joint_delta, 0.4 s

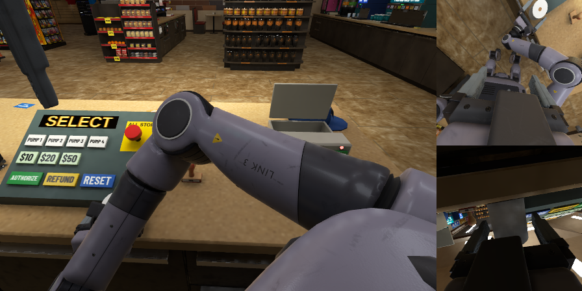R joints 96 -5 -135 89 44 -100 -37, 533 -124 49, 78 -56 -28, 58 81 -1, 94. L joints 144 1 -100 69 143 -102 69, 341 -19 402, 0 0 -100, 0 -100 0, 94. Torso joints 376. Camera 124 -60 460, 62 -56 -55, -67 -74 0

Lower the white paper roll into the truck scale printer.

R497500498496498503500460
